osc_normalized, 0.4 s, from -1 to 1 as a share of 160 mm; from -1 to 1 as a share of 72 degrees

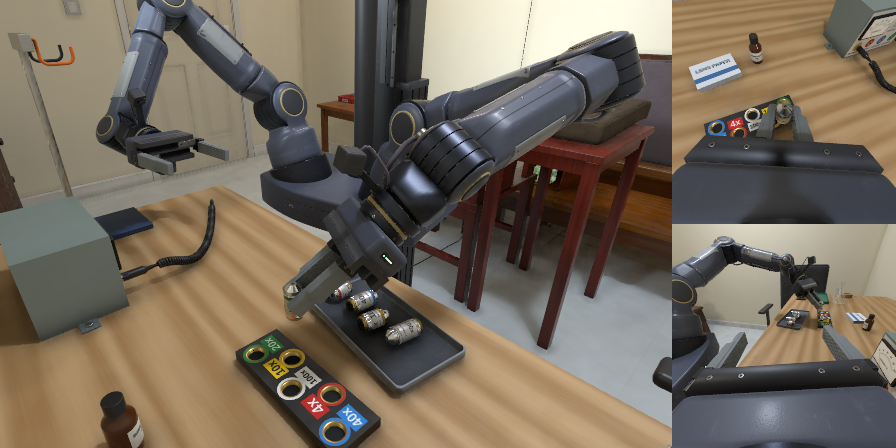R 445 -44 150, -4 100 -7, 100 4 7, 110. L 578 301 88, 61 -49 -63, -62 -78 0, 22. Camera 861 565 370, -72 -53 -45, -59 81 -1

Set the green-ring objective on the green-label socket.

[0.000, 0.000, 0.000, 0.000, 0.000, 0.000, -1.00, 0.028, -0.028, -0.034, 0.000, 0.000, 0.000, 1.00]
